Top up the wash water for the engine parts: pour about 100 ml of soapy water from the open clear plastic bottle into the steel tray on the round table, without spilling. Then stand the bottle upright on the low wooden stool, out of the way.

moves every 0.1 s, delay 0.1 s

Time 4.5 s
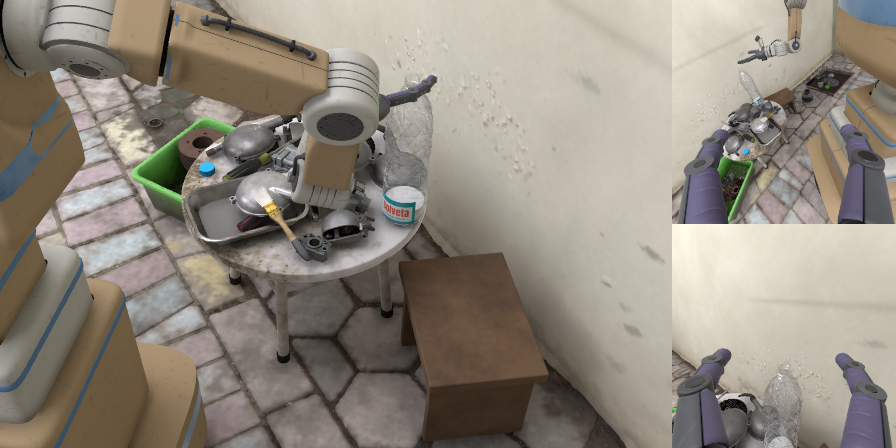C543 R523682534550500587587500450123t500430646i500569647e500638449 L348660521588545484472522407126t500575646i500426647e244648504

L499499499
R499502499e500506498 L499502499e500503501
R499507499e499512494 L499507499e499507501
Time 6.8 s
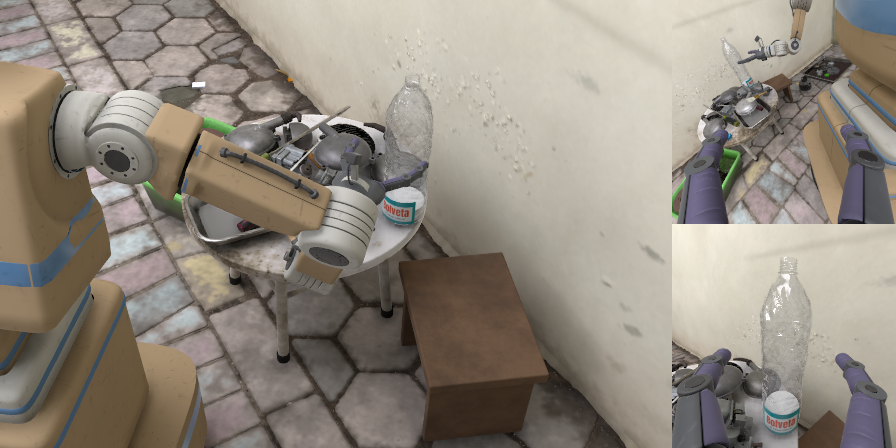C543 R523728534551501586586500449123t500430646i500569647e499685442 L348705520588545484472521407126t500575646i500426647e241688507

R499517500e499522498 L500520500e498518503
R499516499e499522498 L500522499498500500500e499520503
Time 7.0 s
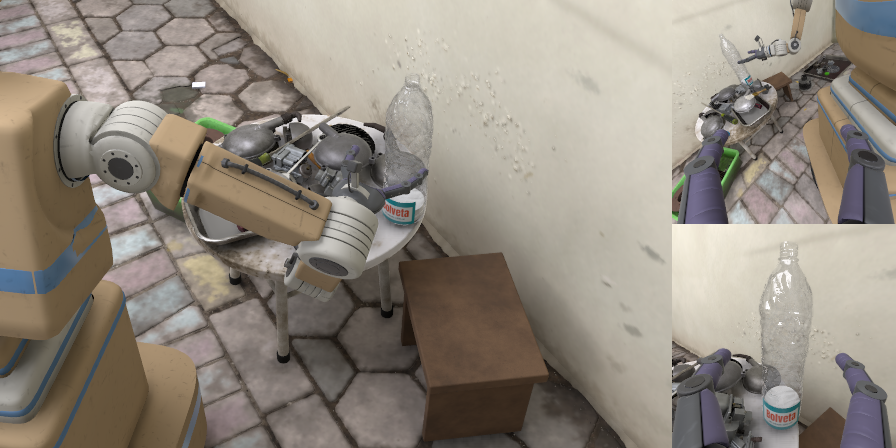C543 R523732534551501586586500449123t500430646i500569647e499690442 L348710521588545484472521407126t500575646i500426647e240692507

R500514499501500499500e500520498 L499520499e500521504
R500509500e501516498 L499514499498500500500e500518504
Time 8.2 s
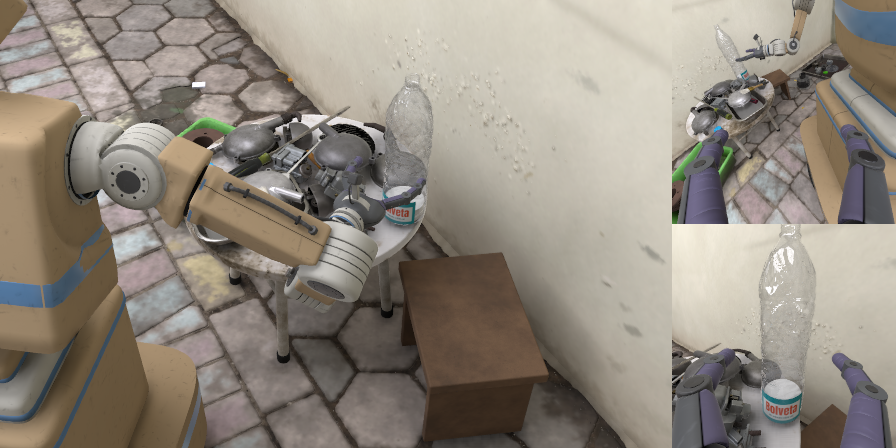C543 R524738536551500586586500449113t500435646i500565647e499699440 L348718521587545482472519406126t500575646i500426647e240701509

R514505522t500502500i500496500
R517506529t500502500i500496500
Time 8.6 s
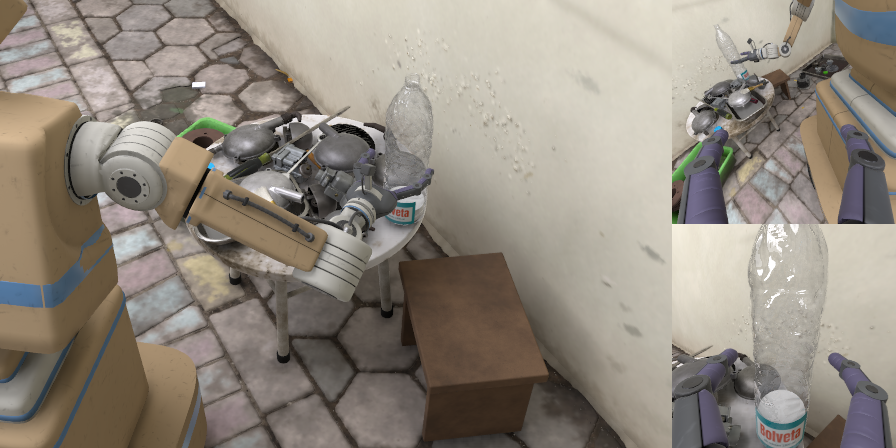C543 R531741547551500586586500449106t500438646i500560647e497704445 L348718521587545482472519406126t500575646i500426647e240701509

R515501526t500503500i500496500
R511499521t500503500i500496500
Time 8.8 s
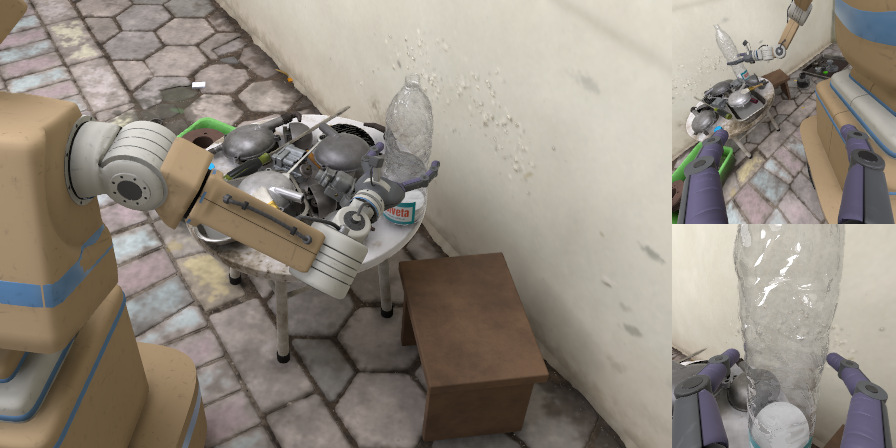C543 R535742553551500586586500449101t500440646i500558647e496707449 L348718521587545482472519406126t500575646i500426647e240701509

R509498516t500503500i500496500
R507498511t500503500i500496500
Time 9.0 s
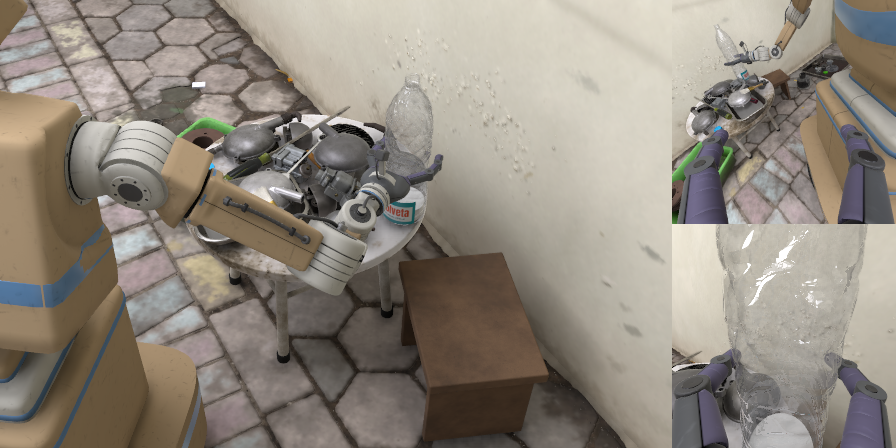C543 R537742557551500586586500449097t500442646i500555647e495709452 L348718521587545482472519406126t500575646i500426647e240701509

R504498508t500498500i500496500
R502498504i500496500
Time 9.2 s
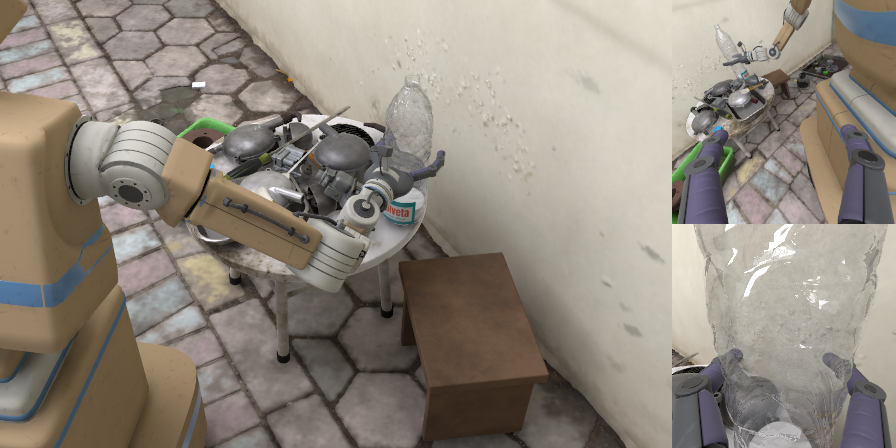C543 R539742559551500586586500449093t500444646i500553647e494710455 L348718521587545482472519406126t500575646i500426647e240701509

Ri500495500
R500498500i500495500
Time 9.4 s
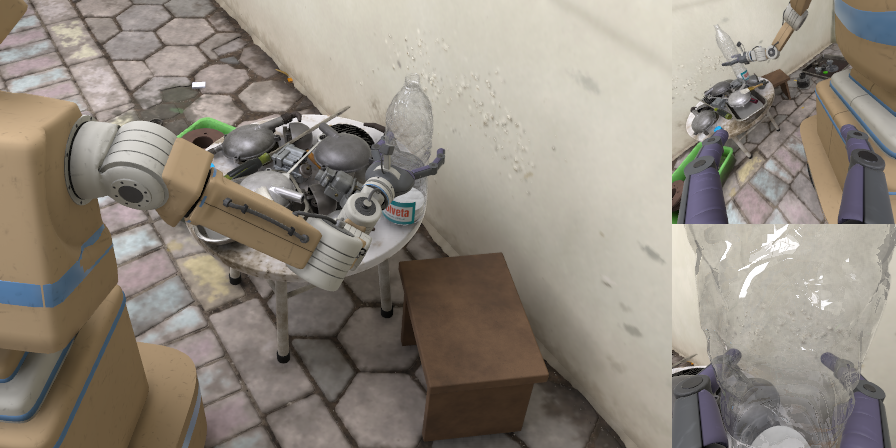C543 R539742560551500586586500449093t500441646i500551647e494710456 L348718521587545482472519406126t500575646i500426647e240701509

Ri500495500
Ri500495500
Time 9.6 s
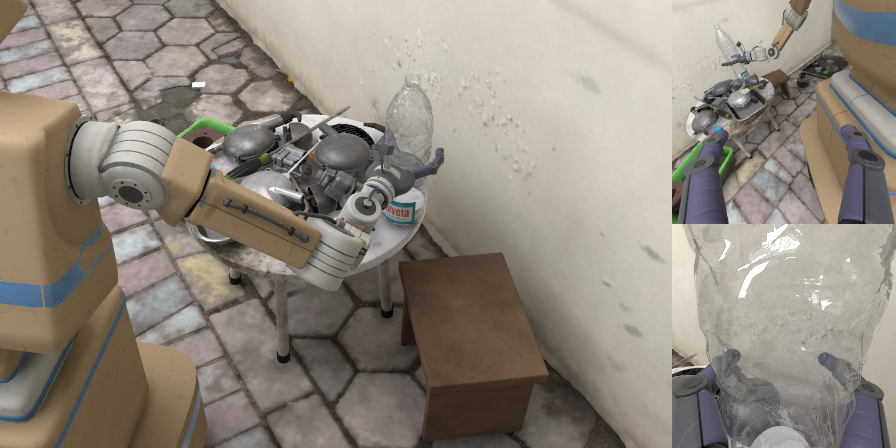C543 R539742560550500586586500450091t500441646i500548647e494710456 L348718521587545482472518406126t500575646i500426647e240701509

Rt500506500i500497500
Rt500510500i500493500
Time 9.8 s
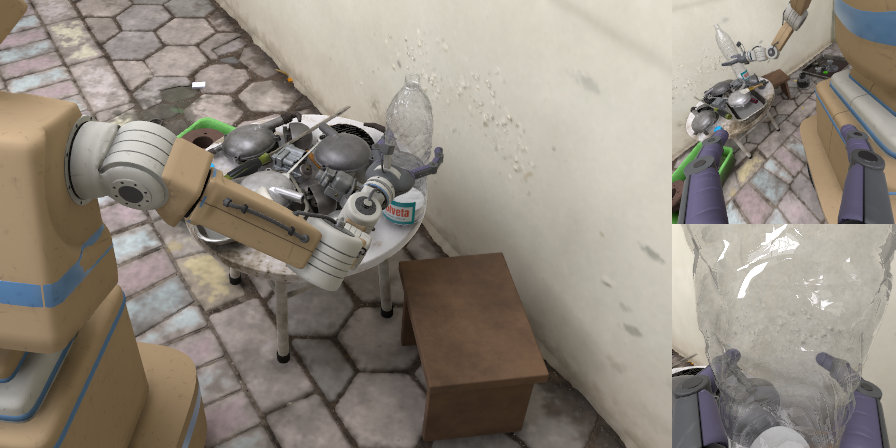C543 R539742560551500586586500449088t500441646i500545647e494710456 L348718521587545482472518406126t500575646i500426647e240701509

hold
Rt500508500i500491499
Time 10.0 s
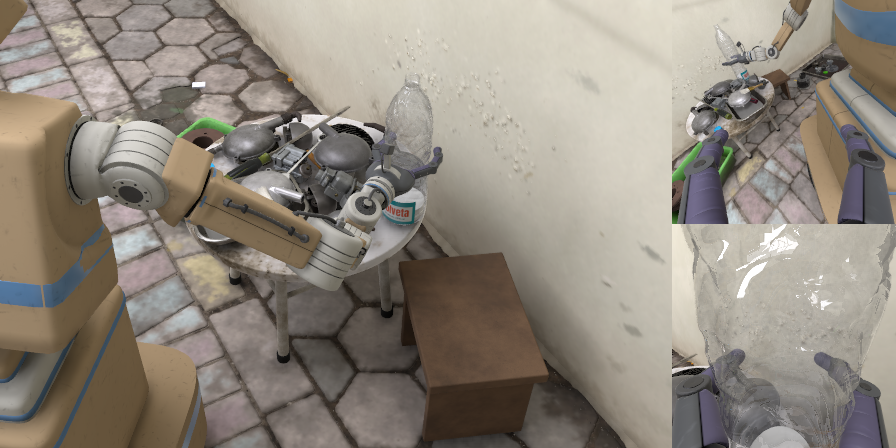C543 R539742560551500586586500449078t500448646i500542647e494710456 L348718521587545482472518406126t500575646i500426647e240701509

Rt500506500i500492499
Rt500506500i500493500
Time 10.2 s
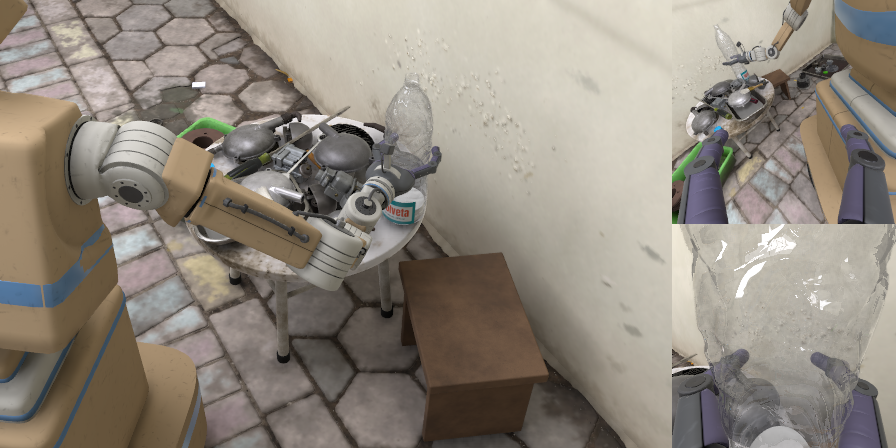C543 R539742560551500586586500449067t500453646i500537646e494710456 L348718521587545482472519406126t500575646i500426647e240701509

Rt500506500i500493500
Rt500506500i500493500
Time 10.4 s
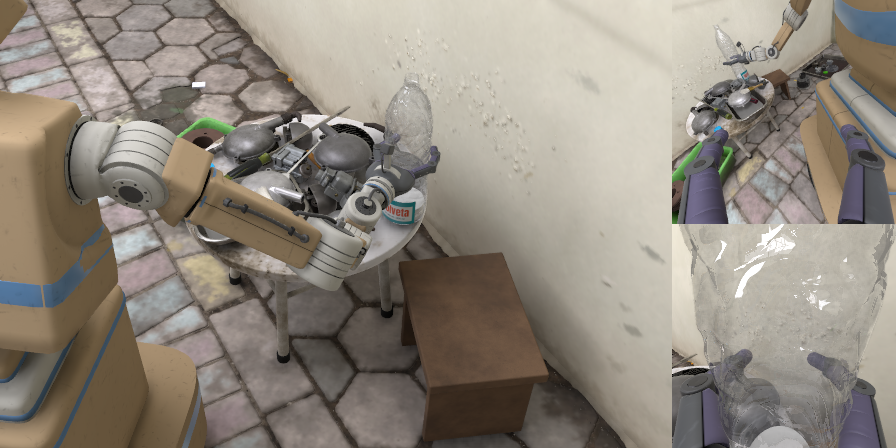C543 R539742560550500586586500450062t500456646i500534646e494710456 L348718521587545482472518406126t500575646i500426647e240701509

Rt500507499i500493499
Rt500507499i500492499
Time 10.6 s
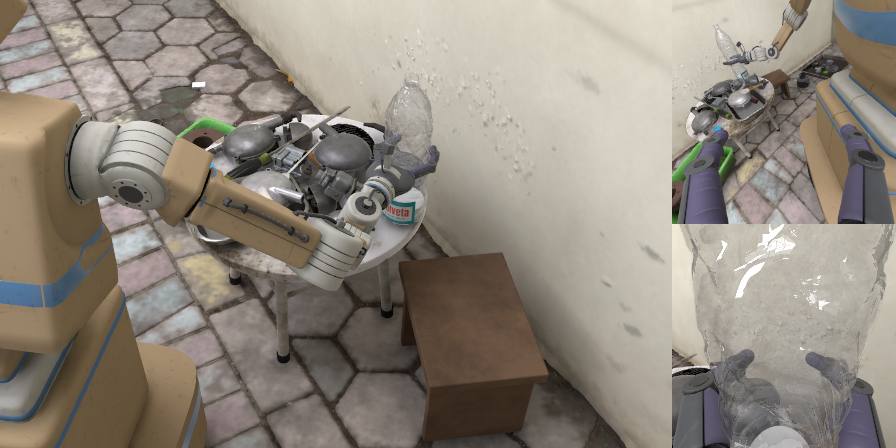C543 R539742560550500586586500450059t500458646i500533646e494710456 L348718521587545482472518406126t500575646i500426647e240701509

Ri500492499
Rt500506500i500491499
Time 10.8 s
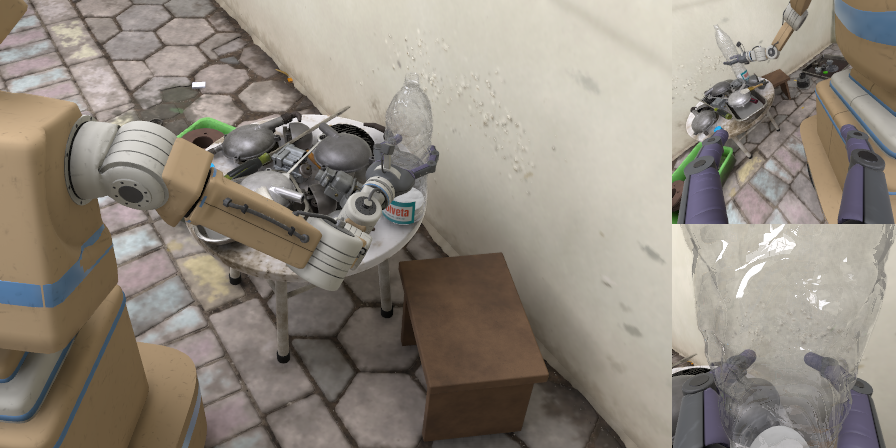C543 R539742560550500586586500450055t500460646i500531645e494710456 L348718521587545482472518406126t500575646i500426647e240701509

Rt500507500i500491499
hold
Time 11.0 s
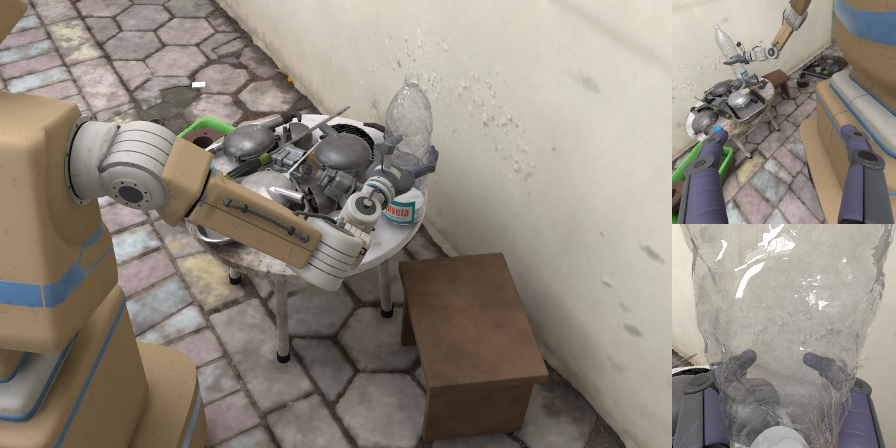C543 R539742560550500586586500450053t500460646i500529645e494710456 L348718521587545482472518406126t500575646i500426647e240701509

Rt500508499i500490498
Rt500509499i500488498
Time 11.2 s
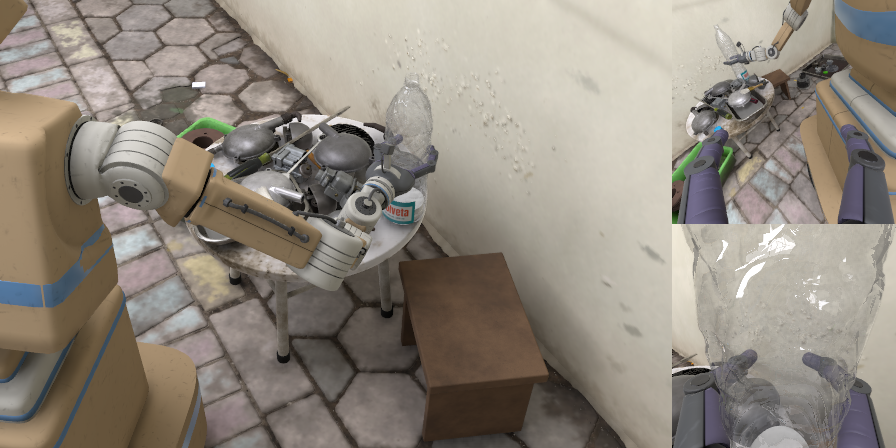C543 R539742560550500586586500450052t500461646i500529645e494710456 L348718521587545482472518406126t500575646i500426647e240701509

hold
Rt500510499i500487498
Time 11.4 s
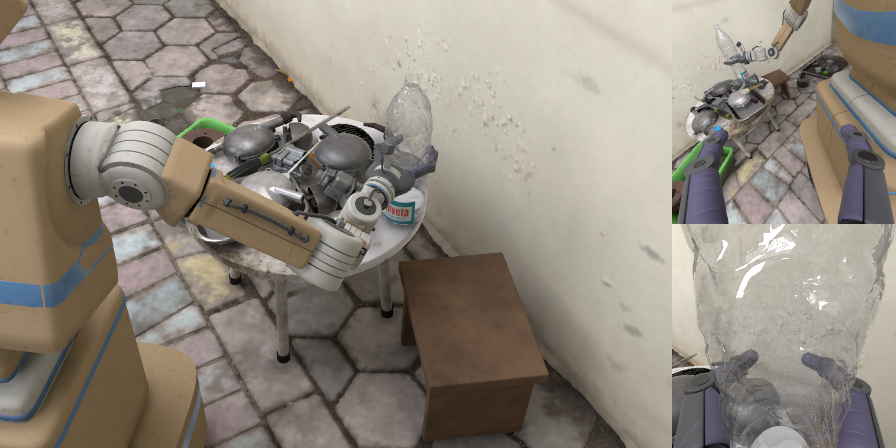C543 R539742560550500586586500450050t500462645i500528644e494710456 L348718521587545482472518406126t500575646i500426647e240701509

hold
R499497499
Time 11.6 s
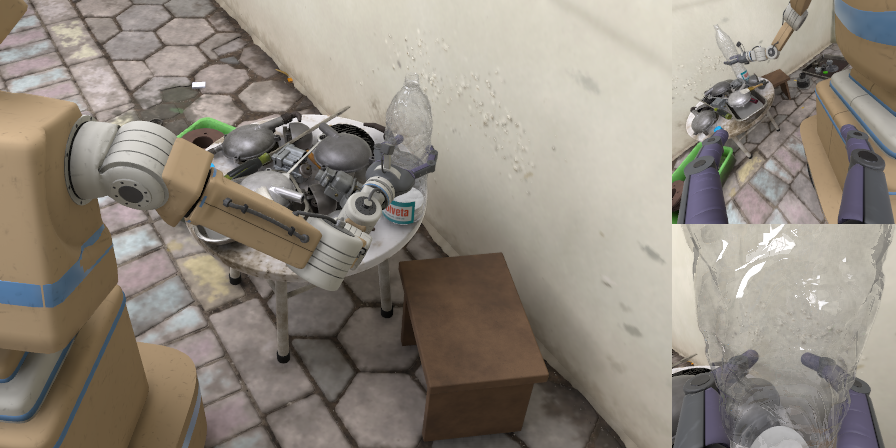C543 R539742560550500586586500450049t500462645i500527644e494710456 L348718521587545482472518406126t500575646i500426647e240701509

R499494499
R499488499
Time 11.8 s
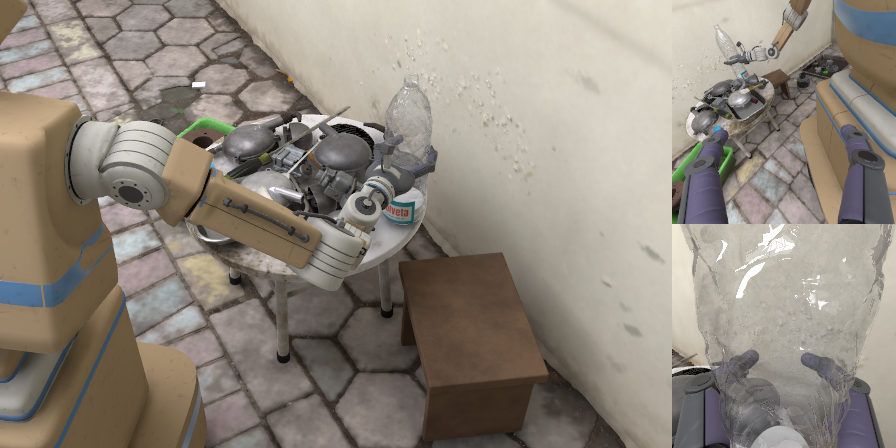C543 R539742560550500586586500450048t500463645i500527644e494710456 L348718521587545482472518406126t500575646i500426647e240701509

R499480500 L499499499
R499473499e512481496
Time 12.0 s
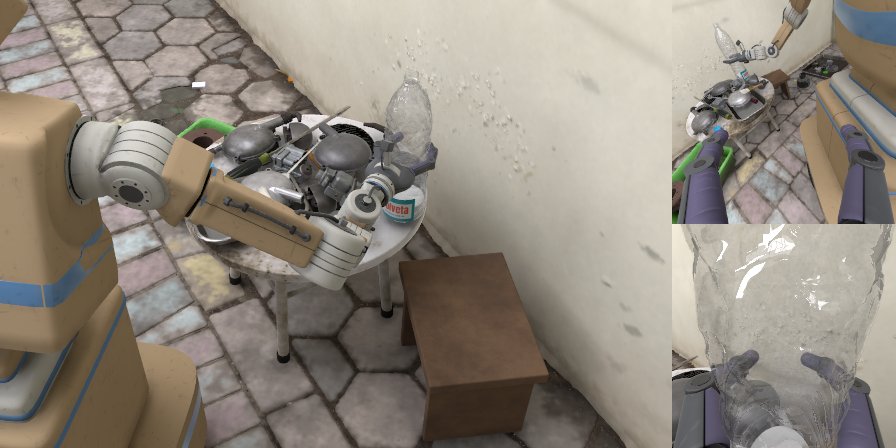C543 R539740560551500586586500449048t500463645i500527644e495709455 L348718521587545482472518406126t500575646i500426647e240701509

R498467498
R497466498
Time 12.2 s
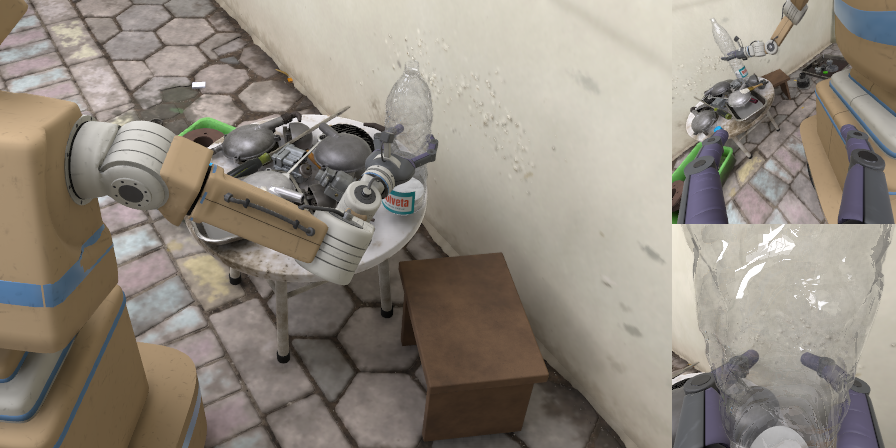C543 R539734560551500586586500449048t500463645i500527644e497705454 L348718521587545482472519406126t500575646i500426647e240701509

R497470498
R497475498
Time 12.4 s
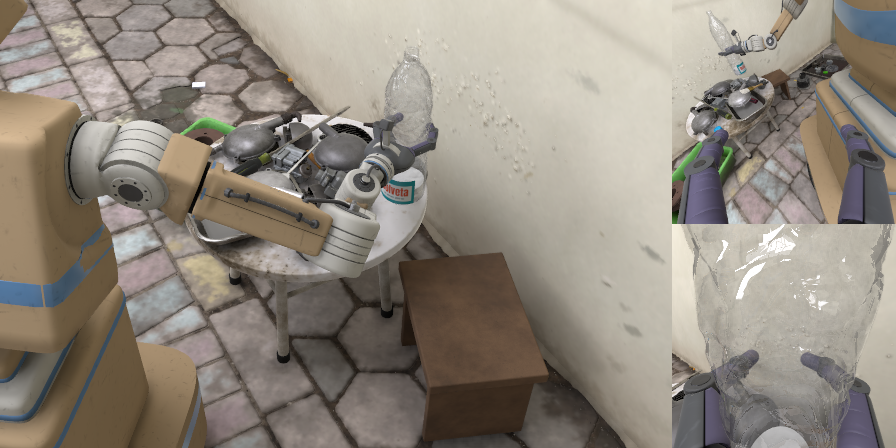C543 R538727560551500586586500449048t500463645i500527644e500700452 L348718520587545482472518406126t500575646i500426647e240701509

R497481498
R498489498
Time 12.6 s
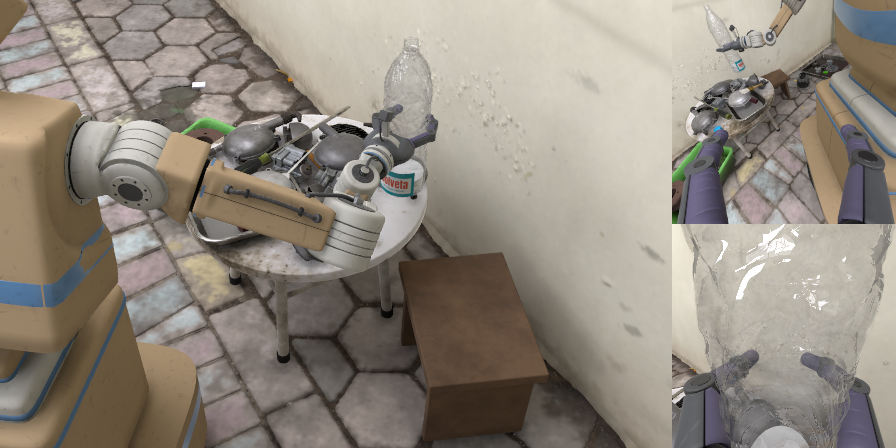C543 R538722560551500586586500449048t500463645i500527644e502696451 L348718520587545482472518406126t500575646i500426647e240701509

hold
hold
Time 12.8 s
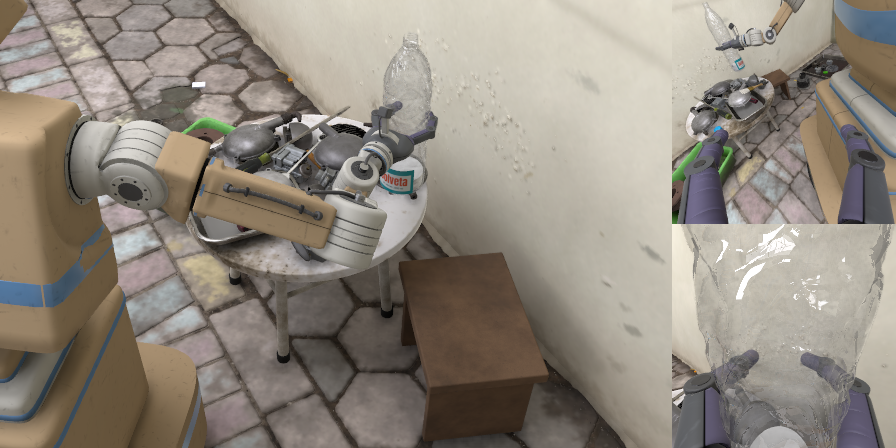C543 R537721559551500586586500449048t500463645i500527644e503694450 L348718520587545482472518406126t500575646i500426647e240701509

hold
R498498497499500499500
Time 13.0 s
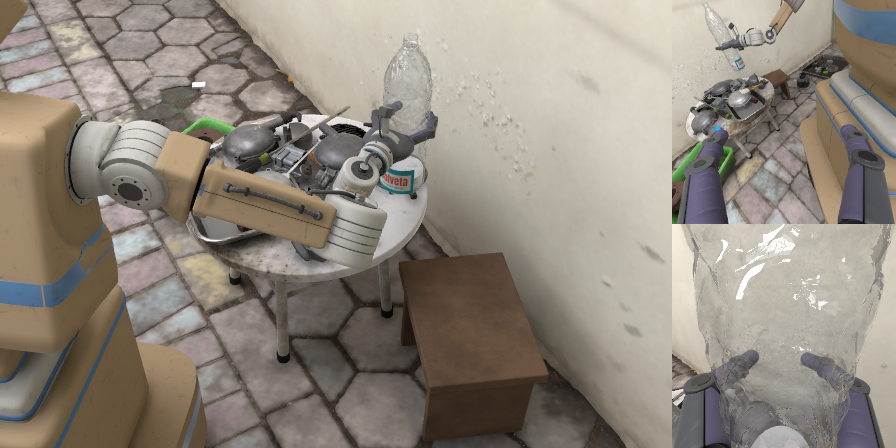C543 R538721559551500586586500449048t500463645i500527644e503694450 L348718520587545482472518406126t500575646i500426647e240701509

R497498494498500497500
R495500490497501495500
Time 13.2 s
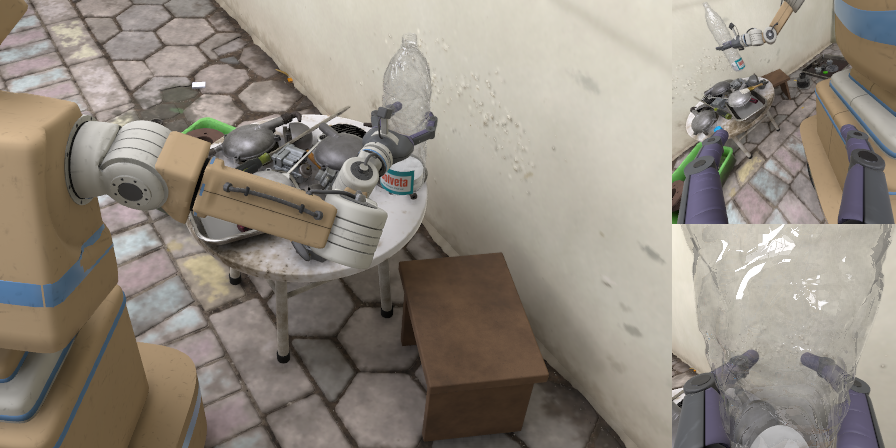C543 R537721559551500586586498449048t500463645i500527644e503694450 L348718521587545482472518406126t500575646i500426647e240701509

R493502485495501492500
R489503481493501489500
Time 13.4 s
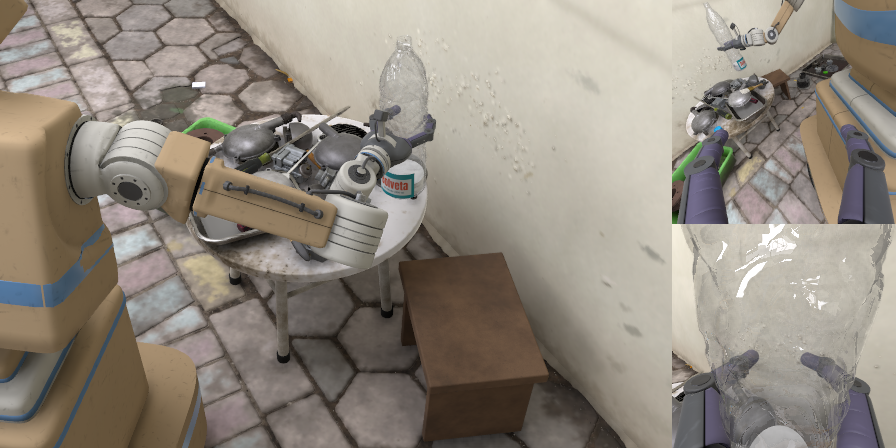C543 R536722556551500586586493449048t500463645i500527644e503693449 L348718520587545482472518406126t500575646i500426647e240701509

R486503478492502487500
R484504476490503486500i500489499
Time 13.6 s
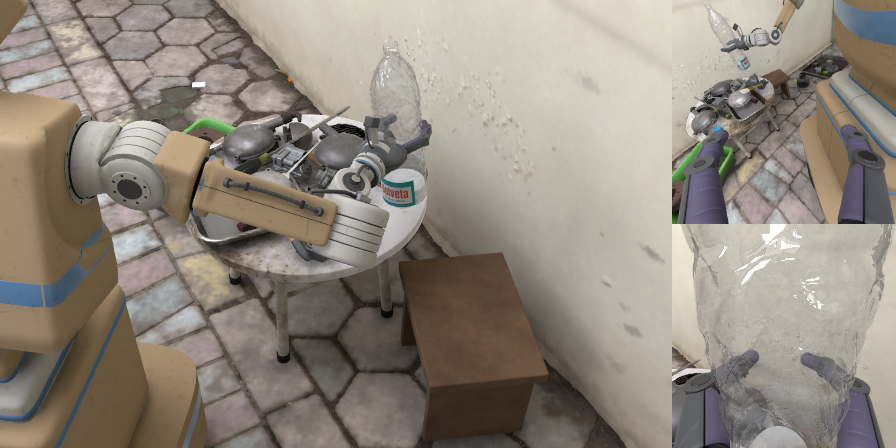C543 R533723552552501585584483449048t500463645i500527644e503692447 L348718520587545482472518406126t500575646i500426647e240701509

R482504475489503485500
R480505477490503485500
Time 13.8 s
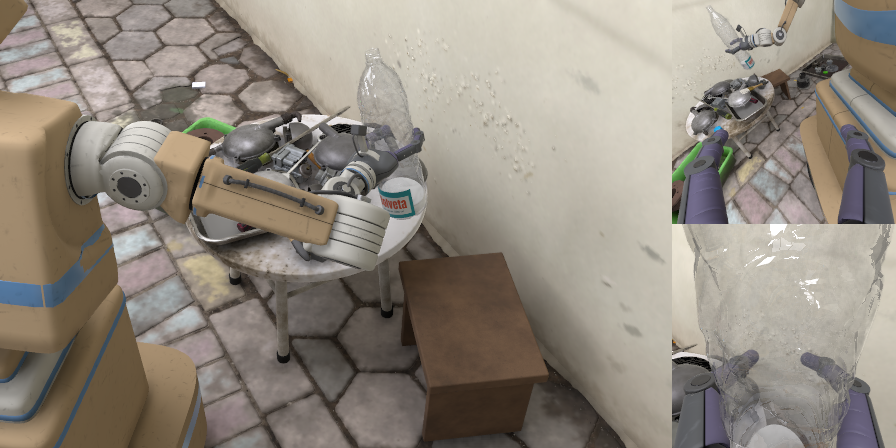C543 R530724546554502584580469449048t500463645i500527645e503691445 L348718520587545482472518406126t500575646i500426647e240701509

R479507478490503486500
R478508479489502486500
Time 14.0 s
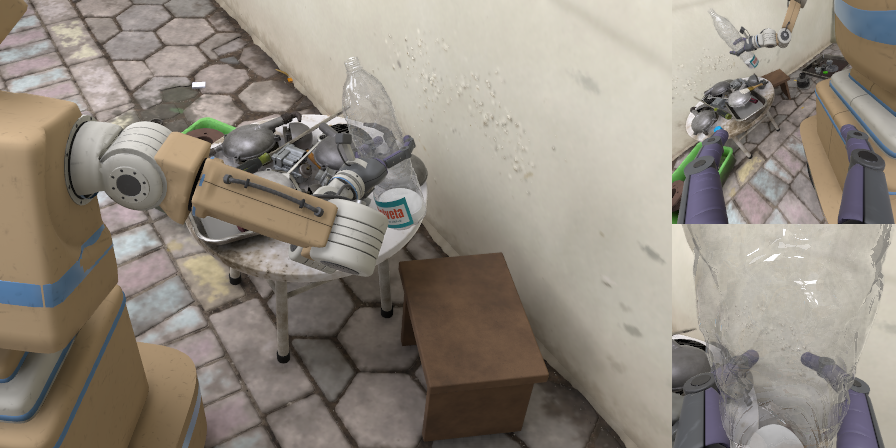C543 R525726542556503583575457450048t500463645i500527645e503692444 L348718520587545482472518406126t500575646i500426647e240701509

R477509480488502487500
R476511481488503487500e485527488
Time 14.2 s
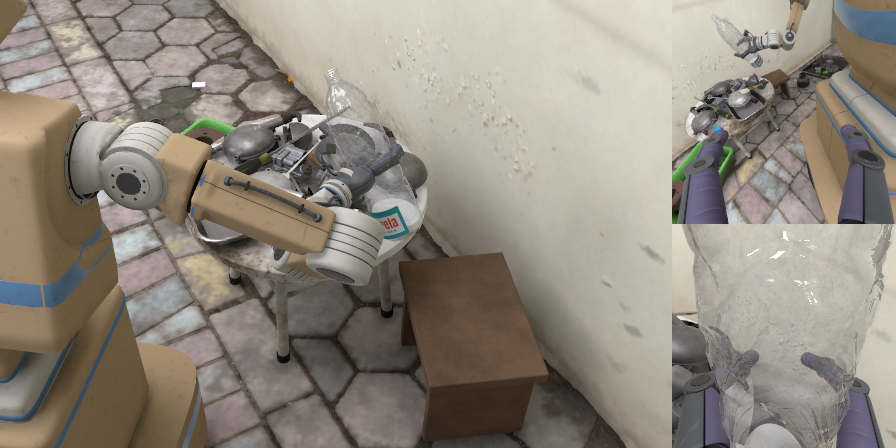C543 R521728537557504582570446454048t500463645i500527645e502694442 L348718520587545482472518406126t500575646i500426647e240701509

R473514482488503487500e478535482
R473514483488503487500e472538481
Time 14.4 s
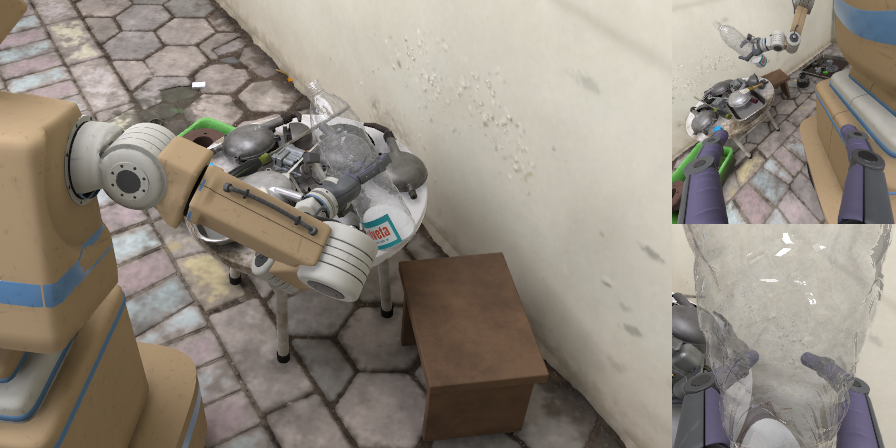C543 R515732533560507580564436458048t500463645i500527645e499699440 L348718520587545482472518406126t500575646i500426647e240701509

R472514484487503487500e467538481
R470516485487503488500e461539481
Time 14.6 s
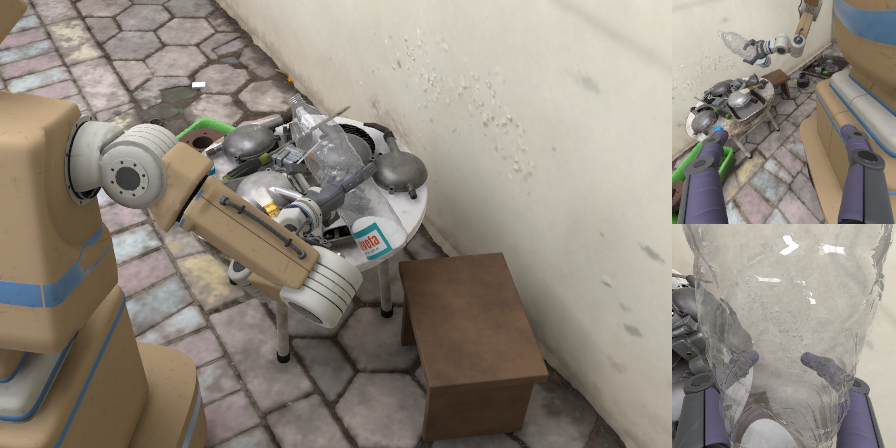C543 R509735530563508578556426463048t500463645i500527645e493707436 L348718520587545482472518406126t500575646i500426647e240701509

R469516486487503489500e456536483
R467517486487503488500e450534484
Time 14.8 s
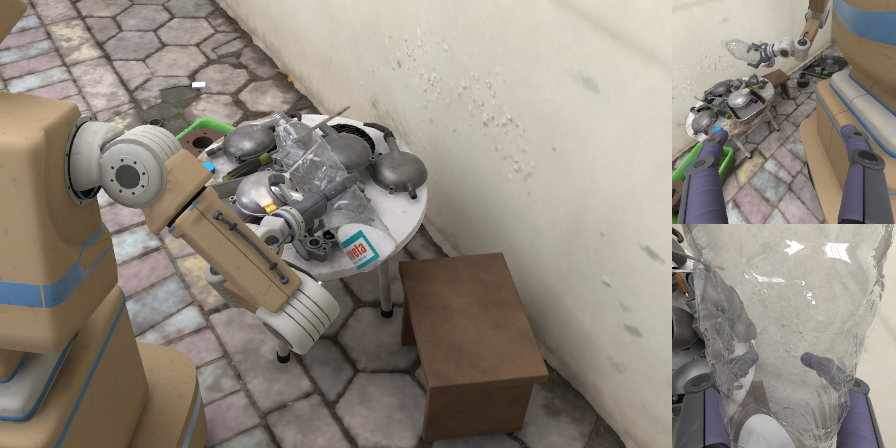C543 R503739526565511575549419469048t500463645i500527645e485716432 L348718520587545482472518406126t500575646i500426647e240701509

R466516487487503489500e447530485
R466515487486503490500e444525487
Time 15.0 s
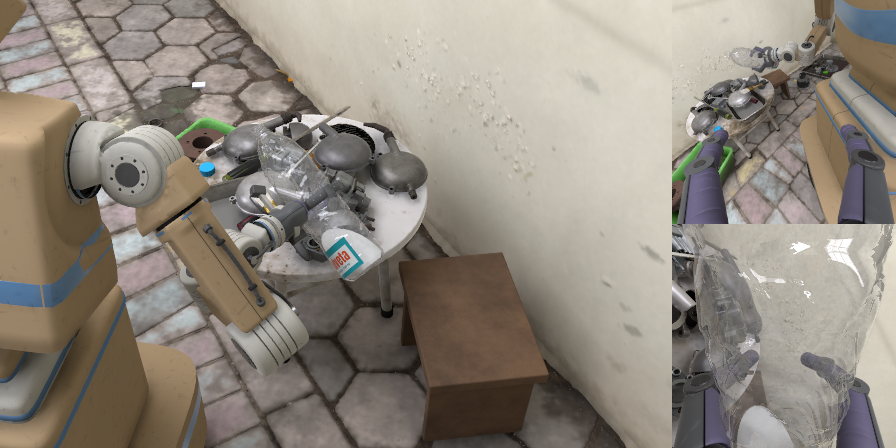C543 R495743523568512572542412476048t500463645i500527645e474723428 L348718520587545482472518406126t500575646i500426647e240701509

R468512488487502490500e445518489
R472510489489502492500e452512491
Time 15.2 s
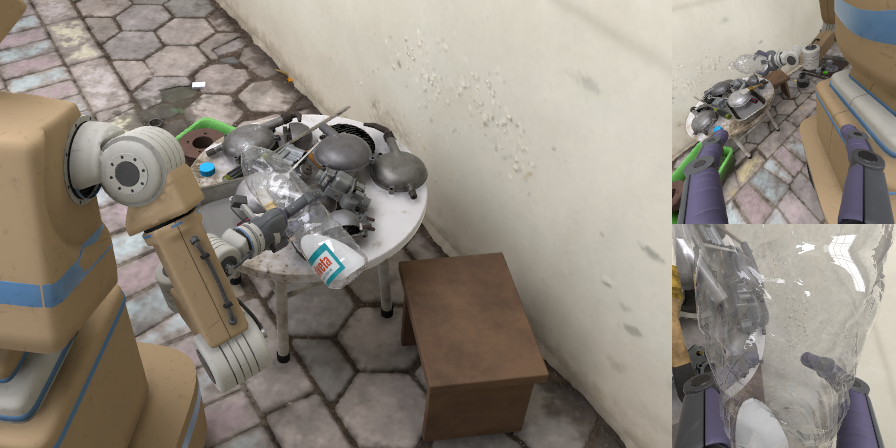C543 R488747521571515569535408484048t500463645i500527645e461729425 L348718520587545482472518406126t500575646i500426647e240701509

R478506491491502494500e461507494
R484503493494501496500e471503496
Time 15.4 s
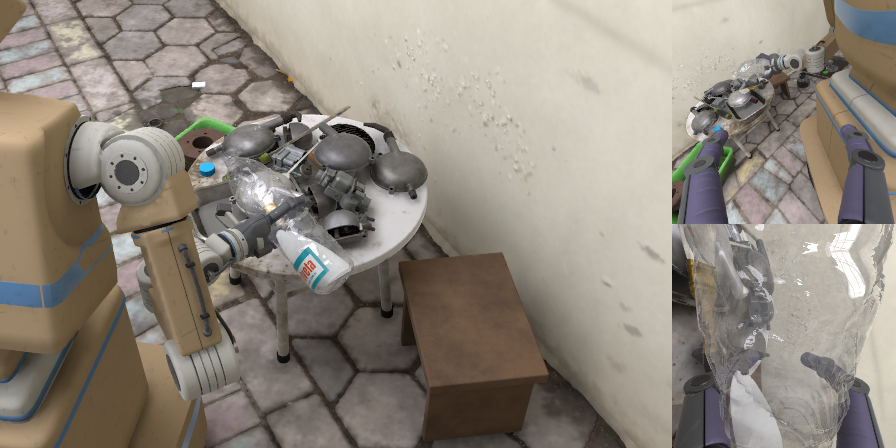C543 R482749519573516567530405491048t500463645i500527645e450732423 L348718521588545482472518406126t500575646i500426647e240701509

R490500496496501497500e482501497
R496500498e491500499
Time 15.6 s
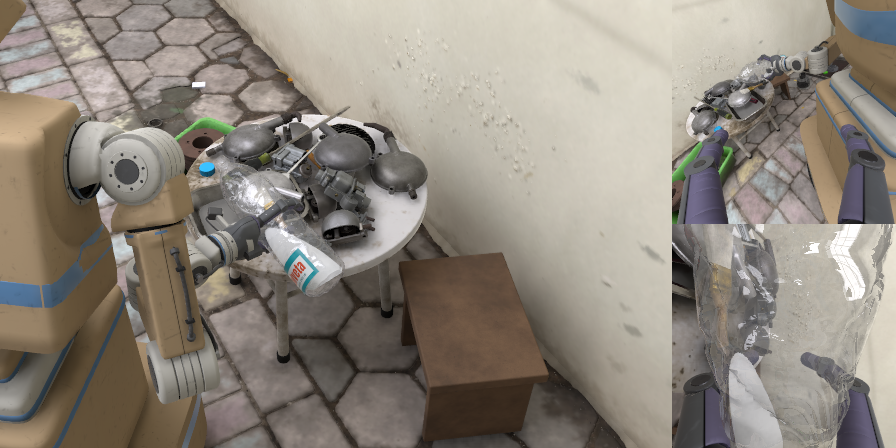C543 R479750518574517565527404494048t500463645i500527645e443732422 L348718521588545482472519406126t500575646i500426647e240701509

Re497500500
hold
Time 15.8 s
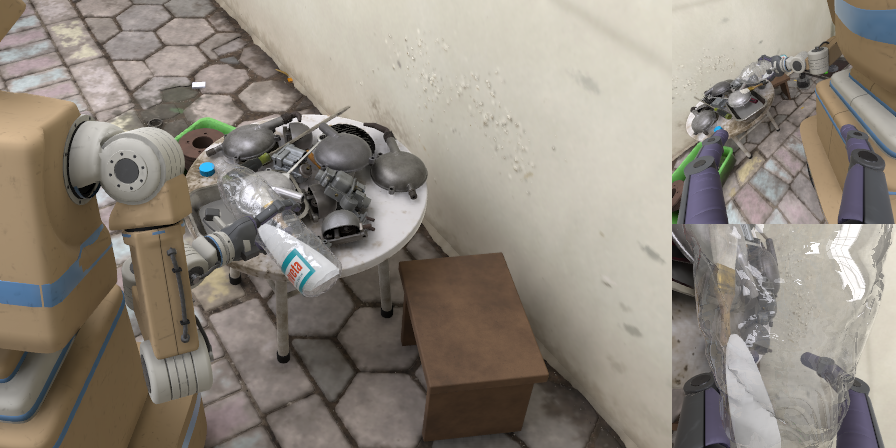C543 R479750517574517565526404495048t500463645i500527645e441732422 L348718521588545482472519406126t500575646i500426647e240701509

hold
hold
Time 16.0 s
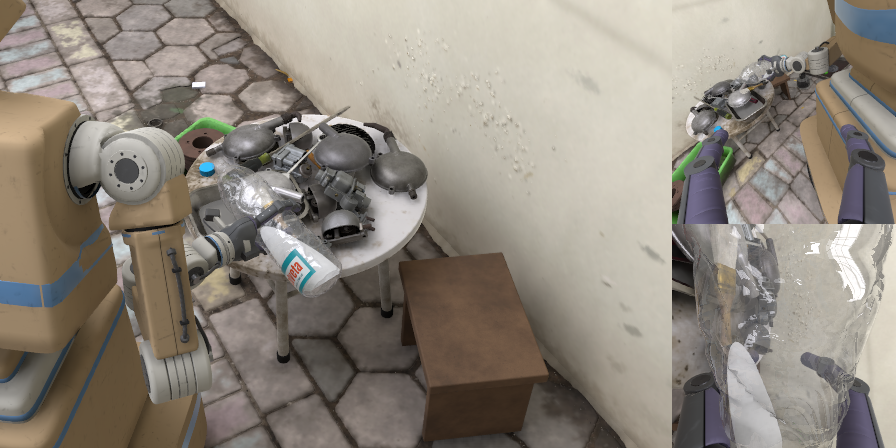C543 R479750517574517565526404495048t500463645i500527645e441732422 L348718521588545482472518406126t500575646i500426647e240701509

hold
R501499499
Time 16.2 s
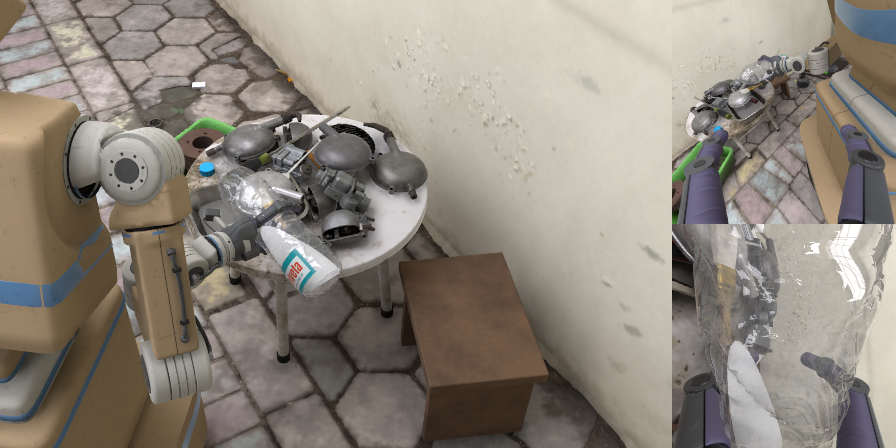C543 R479750517574517565526404495048t500463645i500527645e441732422 L348718521588545482472518406126t500575646i500426647e240701509

hold
hold
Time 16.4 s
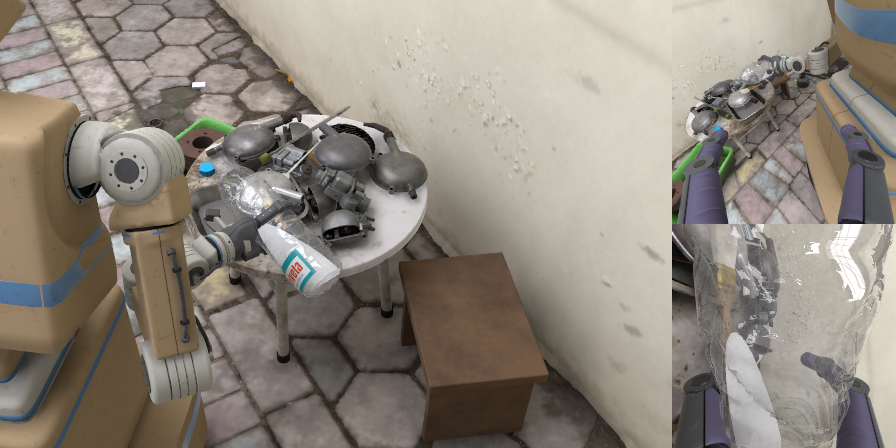C543 R479750517574517565526404495048t500463645i500527645e441732422 L348718521588545482472518406126t500575646i500426647e240701509

hold
R501500499498500499500
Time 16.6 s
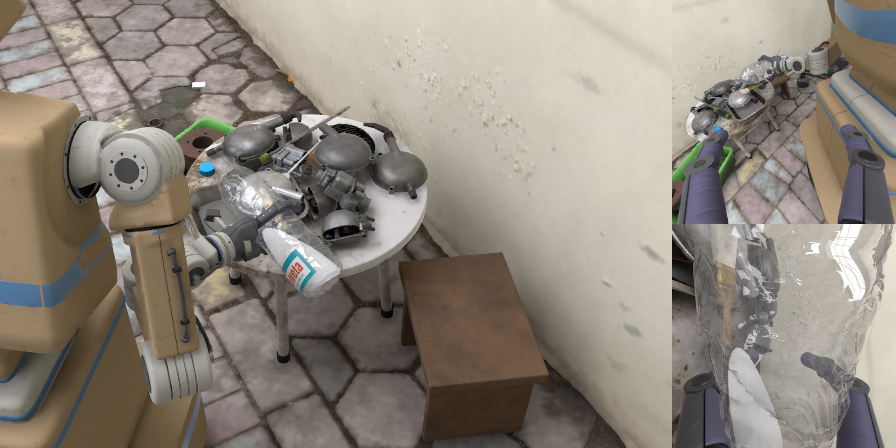C543 R479750517574517565526404495048t500463645i500527645e441732422 L348718521588545482472518406126t500575646i500426647e240701509

R501502498496500497500e494500499
R501503498494500495500e489500497
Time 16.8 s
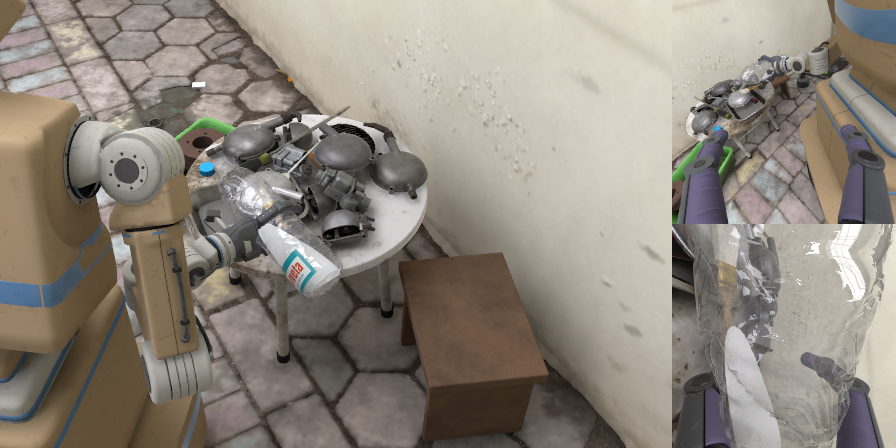C543 R479750517574517565525403496048t500463645i500527645e441732422 L348718521588545482472519406126t500575646i500426647e240701509

R501503498492500494500
R502502498491500493500
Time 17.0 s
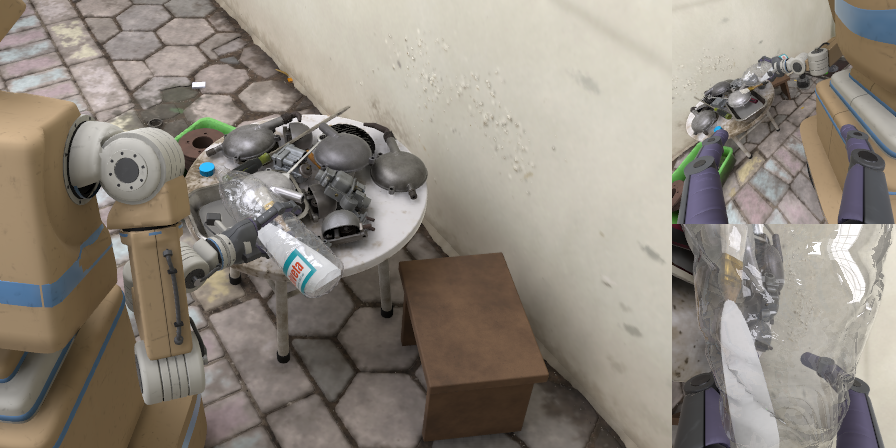C543 R479751517575517564521402501048t500463645i500527645e439732421 L348718521588545482472518406126t500575646i500426647e240701509

R502501498491500493500
R501499499491500493500
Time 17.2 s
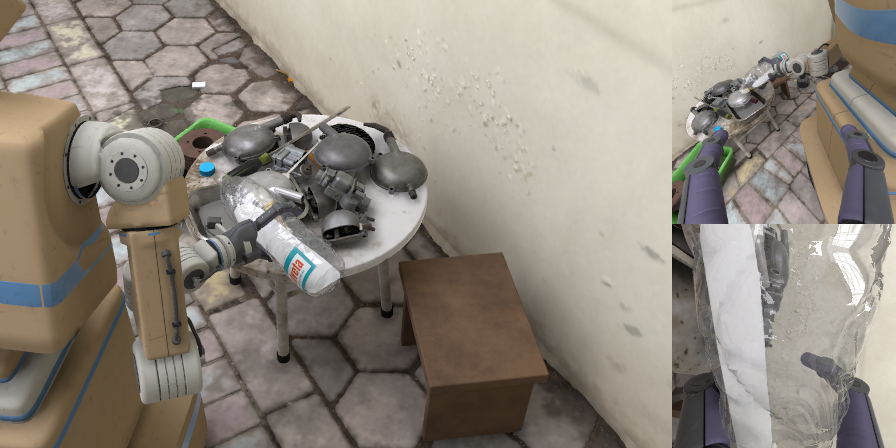C543 R480752516576517562516402508048t500463645i500527645e438732421 L348718521588545482472518406126t500575646i500426647e240701509

R500498499492500494500
R499497500493500494500e493502502
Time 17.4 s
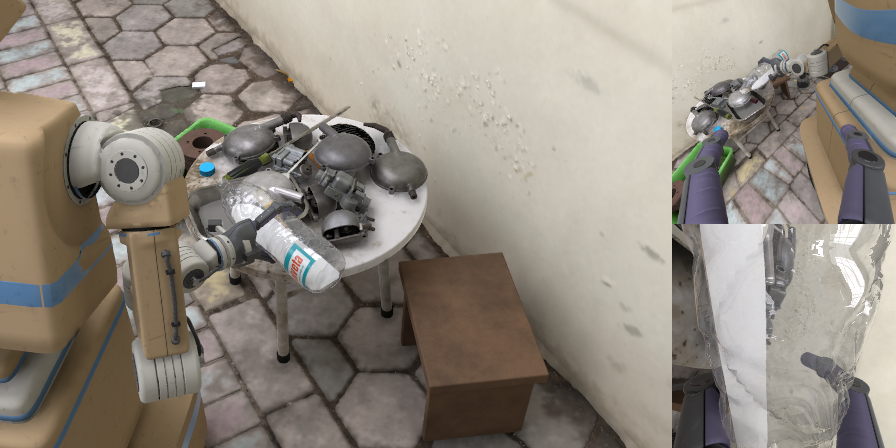C543 R480752516577518561511402514048t500463645i500527645e437733422 L348718521588545482472519406126t500575646i500426647e240701509

R499495500494500495500t500514498i500483496
R499495500494500496500e490501501
